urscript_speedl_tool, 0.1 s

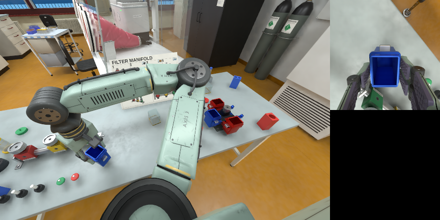R -270 438 201, -1 100 0, -44 0 -90, 52. Base. Head -17 46. Camera 550, 0 72 70, 100 0 0

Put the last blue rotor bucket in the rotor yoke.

speedl(in_tool([0.051, -0.066, -0.222, 0.00, -0.01, 0.11]), a=5)
rq_move(165)
set_base([0.000, 0.000, 0.00])
set_head([0.00, 0.00])
